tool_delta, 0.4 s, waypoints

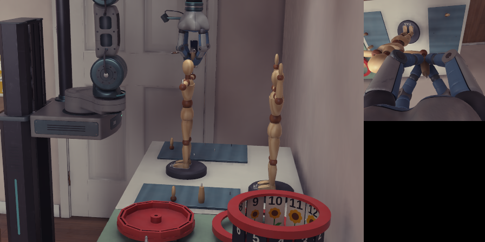R 41 266 1819, 0 100 0, 82 0 57, 14, tips 0 -15 157, 16 0 157, 0 17 157, -16 0 158. Base. Camera 631, 0 25 97, 100 -1 0

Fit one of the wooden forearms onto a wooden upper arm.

R498498503500500500486t500507497i488500494m500489495r512500494 B500500500
